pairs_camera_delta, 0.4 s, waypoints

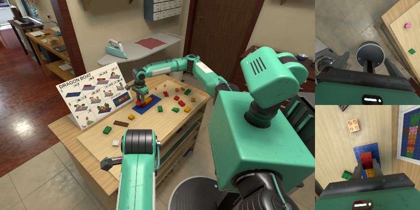R -117 -30 1127, -3 77 64, -76 -44 49, 30. L -48 253 533, -2 76 65, 0 -65 76, 110. Base. Camera 792, 3 -76 -65

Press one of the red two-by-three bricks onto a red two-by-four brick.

R: position x=+12 y=+8 z=+26 rotation rx=+0.2 ry=-1.0 rz=-1.5 grip=-10 | L: position x=-1 y=+0 z=+0 | base forward=+0 left=+0 turn_left=+0.0
